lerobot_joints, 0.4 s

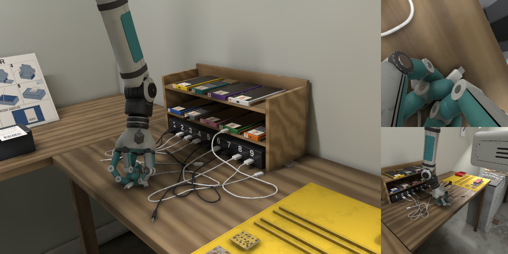R joints -15 71 97 158 -39 107, 433 39 -4, -33 -33 -88, -35 91 -21, 13, tips 0 -14 130, -21 7 91, 10 12 130, 13 0 116, 10 -10 115. Torso joints 863. Base. Camera 165 -793 459, 45 83 -34, 86 -50 -7
{"j1.pos": -14.9, "j2.pos": 71.0, "j3.pos": 96.7, "j4.pos": 158.1, "j5.pos": -38.9, "j6.pos": 106.8, "grip.pos": 8, "thumb_x.pos": 0.0, "thumb_y.pos": -14.2, "thumb_z.pos": 130.4, "index_x.pos": -20.9, "index_y.pos": 6.8, "index_z.pos": 90.5, "middle_x.pos": 10.2, "middle_y.pos": 12.5, "middle_z.pos": 130.0, "ring_x.pos": 12.5, "ring_y.pos": 0.4, "ring_z.pos": 115.7, "little_x.pos": 10.0, "little_y.pos": -10.4, "little_z.pos": 114.7, "t1.pos": 863.3, "forward.pos": 0.0, "left.pos": 0.0, "turn_left.pos": 0.0}

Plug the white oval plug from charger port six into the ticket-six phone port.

{"j1.pos": -14.9, "j2.pos": 71.1, "j3.pos": 96.7, "j4.pos": 158.1, "j5.pos": -38.9, "j6.pos": 106.8, "grip.pos": 0, "thumb_x.pos": 0.0, "thumb_y.pos": -4.1, "thumb_z.pos": 125.4, "index_x.pos": -19.7, "index_y.pos": 6.6, "index_z.pos": 92.7, "middle_x.pos": 6.2, "middle_y.pos": 8.5, "middle_z.pos": 126.0, "ring_x.pos": 11.9, "ring_y.pos": -5.0, "ring_z.pos": 110.7, "little_x.pos": 12.3, "little_y.pos": -5.3, "little_z.pos": 109.9, "t1.pos": 863.2, "forward.pos": 0.0, "left.pos": 0.0, "turn_left.pos": 0.0}
